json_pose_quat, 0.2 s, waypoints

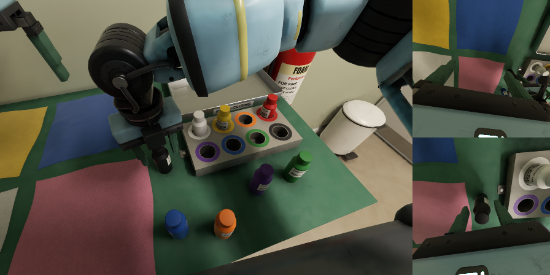R 450 40 63, -1 0 -100, 27 -96 -1, 57. L 537 227 221, 0 0 -100, 0 -100 0, 110. Base. Head -12 52. Camera 221 -16 389, 60 -13 -79, -21 -98 0
{"right": {"position": [0.450, 0.040, 0.063], "rotation": [0.002, -0.991, -0.134, 0.003], "gripper": 0.057}, "left": {"position": [0.537, 0.227, 0.221], "rotation": [0.000, 1.000, 0.001, 0.000], "gripper": 0.110}, "base": [0.000, 0.000, 0.000], "head": [-0.210, 0.906]}

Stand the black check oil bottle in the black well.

{"right": {"position": [0.450, 0.040, 0.050]}}
